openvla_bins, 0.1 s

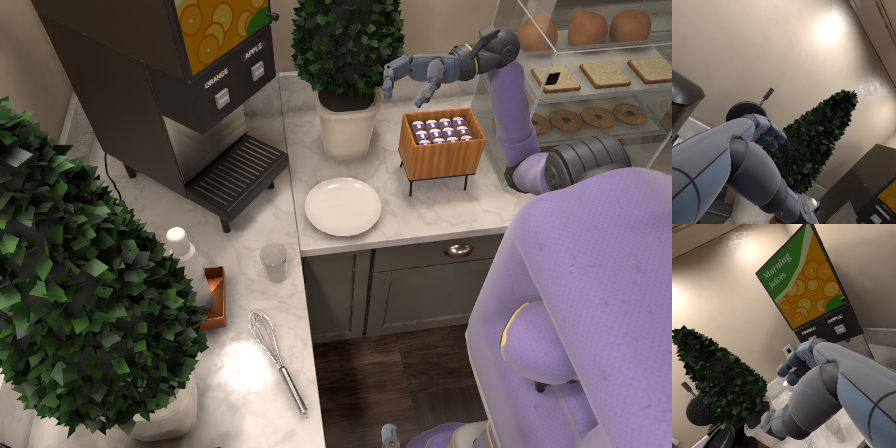R 120 -228 894, -53 80 -30, -84 -43 34, 44, tips 17 10 106, 26 70 107, 7 70 107. L 12 244 547, -33 -66 67, 94 -22 25, 83, tips 17 11 104, 26 -92 107, 7 -92 107. Camera 1996, 1 -62 -78

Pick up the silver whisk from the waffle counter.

120 142 136 139 122 122 126 128 128 128 128 128 128 128 128 128 128 128 128 128 128 128 255 128 128 128 128 128 128 128 128 128
